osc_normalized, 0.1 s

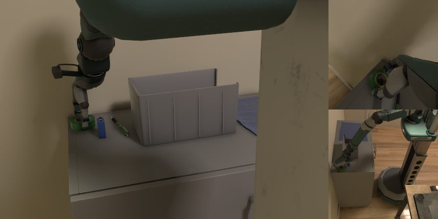R 701 210 25, -6 10 -99, 99 14 -5, 55, tips 15 12 125, 21 82 125, 4 82 125. Camera -214 204 382, 91 -21 -36, -24 -97 -5

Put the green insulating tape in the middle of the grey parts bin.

[0.000, 0.000, 0.129, 0.000, 0.000, 0.000, 0.17, 0.000, 0.000, 0.000, 0.000, 0.000, 0.000, 0.000, 0.000, 0.000]
